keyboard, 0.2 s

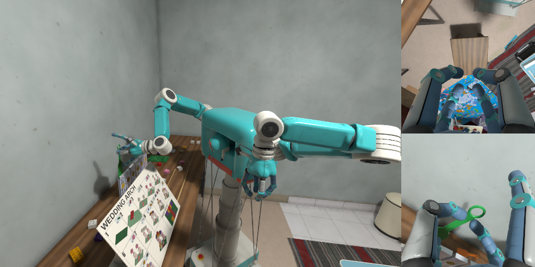R -363 368 777, -97 20 14, 15 0 99, 10, tips 0 -12 111, 75 0 122, 0 12 111, -77 0 122. L 181 351 468, 0 100 0, 13 0 99, 23, tips 0 18 123, 18 0 123, 0 -18 123, -18 0 123. Base. Camera 710, 1 33 94, 100 -3 0

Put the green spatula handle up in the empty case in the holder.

R> a1 f10 x10 L> x1
